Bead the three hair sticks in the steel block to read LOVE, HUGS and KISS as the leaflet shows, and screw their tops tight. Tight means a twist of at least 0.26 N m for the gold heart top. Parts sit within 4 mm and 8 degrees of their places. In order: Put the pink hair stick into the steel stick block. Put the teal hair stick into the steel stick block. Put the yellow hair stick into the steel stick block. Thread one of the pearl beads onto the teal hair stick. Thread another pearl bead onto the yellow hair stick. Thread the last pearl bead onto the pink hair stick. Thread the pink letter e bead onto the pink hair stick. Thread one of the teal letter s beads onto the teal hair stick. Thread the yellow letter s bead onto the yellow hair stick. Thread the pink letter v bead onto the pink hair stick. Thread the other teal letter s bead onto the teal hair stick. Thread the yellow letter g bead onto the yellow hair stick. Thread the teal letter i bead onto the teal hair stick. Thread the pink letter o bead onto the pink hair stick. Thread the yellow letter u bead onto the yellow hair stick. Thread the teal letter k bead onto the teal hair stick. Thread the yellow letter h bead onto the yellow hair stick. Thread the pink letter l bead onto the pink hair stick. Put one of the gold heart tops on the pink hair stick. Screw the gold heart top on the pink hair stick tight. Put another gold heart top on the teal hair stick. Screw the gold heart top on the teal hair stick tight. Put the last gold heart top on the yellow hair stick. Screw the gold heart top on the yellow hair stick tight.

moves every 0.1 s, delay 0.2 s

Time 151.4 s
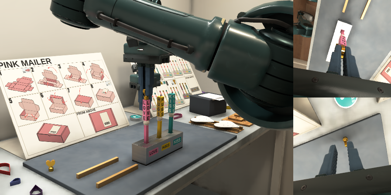C513 R501575538499600500576500565021e568509507 L500544453500600499424500565006e475489383

L500500500501519500509
hold
hold
L500500500500496500513
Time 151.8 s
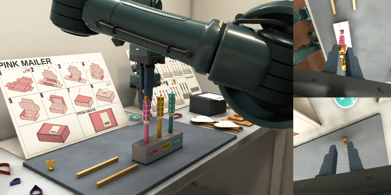C513 R501575538499600500576500565021e568509507 L500544454499600499457500590015e474492383

L500500500500477500500e502493499
L500500500499456500500
L500500500499447500500
L500500500500446500500e503491499
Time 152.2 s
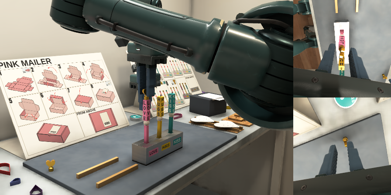C513 R501575538499600500576500565021e568509507 L500544454499600499436500577028e474491383

L500500500500446501500
L501500500499446501500
L501500500499446500500e504489499
L500499500500446500500
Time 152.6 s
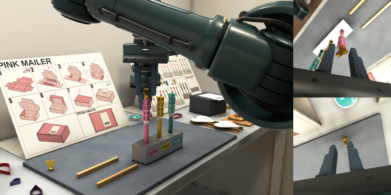C513 R501575538499600500576500565021e568509507 L500544454499600499400499504028e476487383

L500500500500446500500
L500501500500446500500e505489499
L500500500500446500500
L500499500499446501500
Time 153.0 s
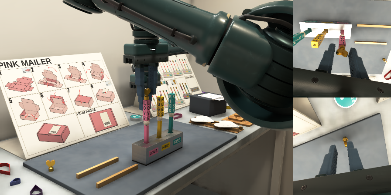C513 R501575538499600500576500565021e568509507 L500544454500600499429499429028e477483382

L500500500499446500500e507487500
L500500500500449500495
L500500500500465501500
L500500500500480500473
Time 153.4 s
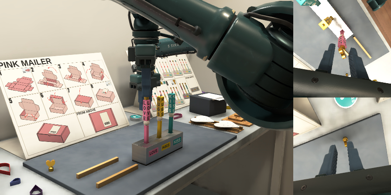C513 R501575538499600500576500565021e568509507 L500544454500600499504499400028e480477382

L500500500500484500500
L499500500500488500500
L500500500500513500500
L500500500500540500500e495508500
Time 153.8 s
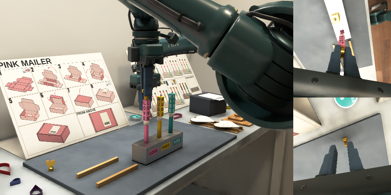C513 R501575538499600500576500565021e568509507 L500544454500600499537500407007e481475382

L500500500501552500500
L500500500501554499500e494511500
L500500500500554499500
L500500501500554500500
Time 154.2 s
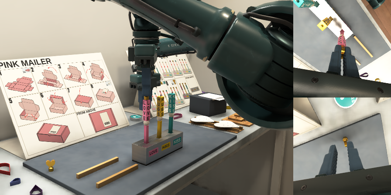C513 R501575538499600500576500565021e568509507 L500544453500600499480499402006e480478382

L500500500501554500500e495510500
L500500500501554499500
L500500500501554499500
L500500501500554499500e497509501
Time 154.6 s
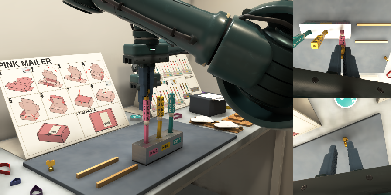C513 R501575538499600500576500565021e568509507 L500544453499600499420499440006e477483382

L500500501500554499500
L501500500501554500500e497508501
L500500500501554499500
L500500500501553499500
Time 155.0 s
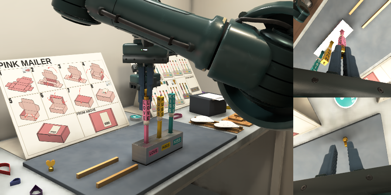C513 R501575538499600500576500565021e568510507 L500544454500600499404500529006e476488383

L500500500500544499500e498506500
L501500500500533500514
L501500500500518500509
L500500500500506500500
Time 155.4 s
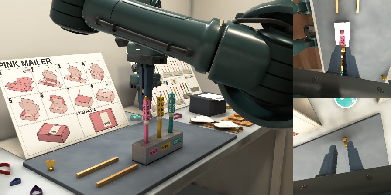C513 R501575538499600500576500565021e568509507 L500544454500600499447501585006e474491383

hold
L500500500500496500513
L500500500500476500500
L500500500500456500500e502492498
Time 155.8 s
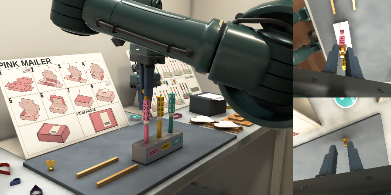C513 R501575538499600500576500565021e568509507 L500544454499600499456501590015e474492383

L500500500500448500500
L500500500499446500500
L500500500499446500500e504489499
L500500500500446501500
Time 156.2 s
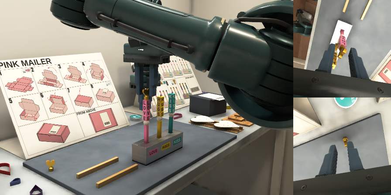C513 R501575538499600500576500565021e568509507 L500544454500600499410500545028e475489383

L501499500500446501500
L500500500500446500500
L500500500499446500500e504489498
L500500500499446500500
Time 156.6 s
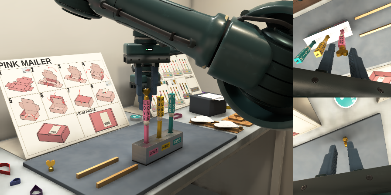C513 R501575538499600500576500565021e568509507 L500544454499600499407499464028e476485383

L500500500500446500500e506487499
L500500500500446500500
L500500500499446501500
L500500500499449501495
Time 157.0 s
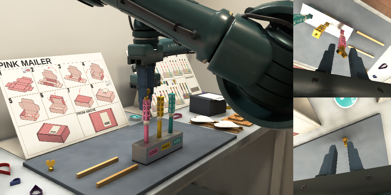C513 R501575538499600500576500565021e568509507 L500544453500600499464499407028e478480382

L500500500500464500500e505491499
L500500500500480500477
L500500500500485500500
L500500500500484500500
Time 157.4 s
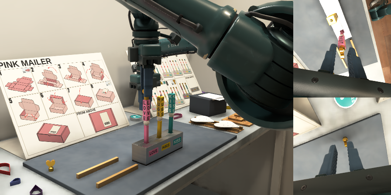C513 R501575538499600500576500565021e568509507 L500544454500600499527499404019e481476382

L500500500500489500500
hold
hold
L500500500500524500500
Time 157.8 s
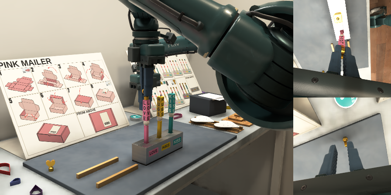C513 R501575538499600500576500565021e568509507 L500544454500600499544499410006e482474382

L500500500501547500500e494510499
L499500500501553499500
L500500500501553499500e493512500
L500500500501554500500
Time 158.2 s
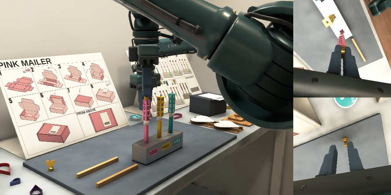C513 R501575538499600500576500565021e568509507 L500544453500600499500499400006e480477382

L500500500501555500500e495510501
L500500501500554499500
L500500501500554499500
L500500500501554499500e496510500
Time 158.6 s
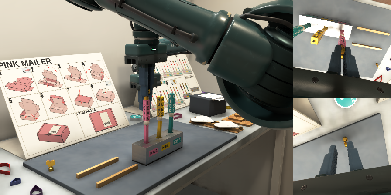C513 R501575538499600500576500565021e568509507 L500544453499600499426499432006e478482382

L500500500501554499500
L501500500501554499500e497509501
L501500500501554499500
L501500500501554499500e498508502
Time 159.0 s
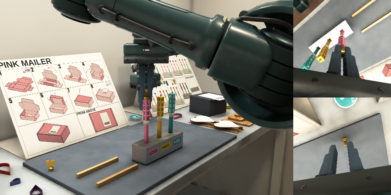C513 R501575538499600500576500565021e568509507 L500544453500600499400500509006e476487383

L500500500500552500500
L500500500500544500500
L500500500500533500514
L500500500500518500509e500500500
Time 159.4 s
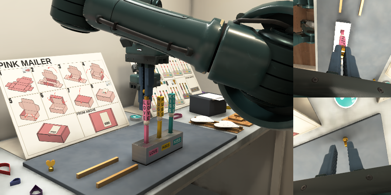C513 R501575538499600500576500565021e568509507 L500544453500600499436500577006e474491383

L500500500500506500500
hold
L500500500500496500513
L500500500500477500500
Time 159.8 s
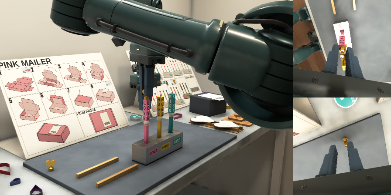C513 R501575538499600500576500565021e568509507 L500544453499600499456501590015e474492383

L500500500500456500500
L500500500500447500500e502491498
L500500500500446500500
L500500500499446500500
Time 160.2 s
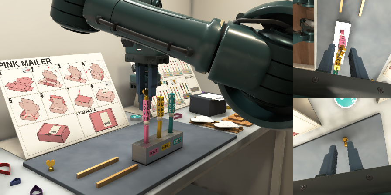C513 R501575538499600500576500565021e568509507 L500544453500600499421500562028e474491383

L500501500499446500500e504490500
L500500501500446501500
L500499500499446501500
L500500499499446500500e505489499
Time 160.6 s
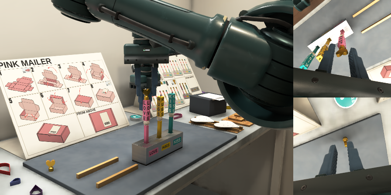C513 R501575538499600500576500565021e568509507 L500544454500600499401500484028e476486383

L500500500500446500500
L501500500500446500500
L500500500500446501500e505488500
L500500500499446501500
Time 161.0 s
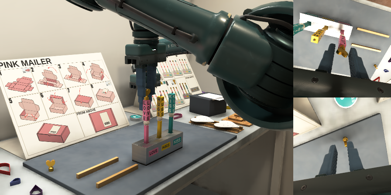C513 R501575538499600500576500565021e568510507 L500544454500600499437499422028e478482382

L500500500500449500495e507488500
L500500500500464500500
L500499500500480500476
L500500500500485500500
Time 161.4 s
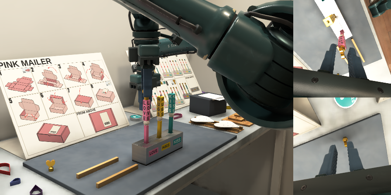C513 R501575538499600500576500565021e568509507 L500544453500600499520499402023e480477382

L500500500500488500500
L500500500500512500500
L500500500500540500500e495508500
L499500500500552499500
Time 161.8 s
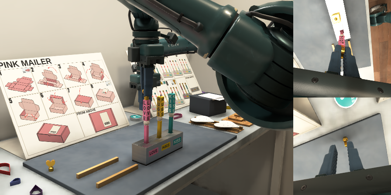C513 R501575538499600500576500565021e568509507 L500544453500600499536499407006e481475382

L500500500501554499500e494512500
L500500500501554500500
L500500500501554500500
L500500501500554499500e495510501
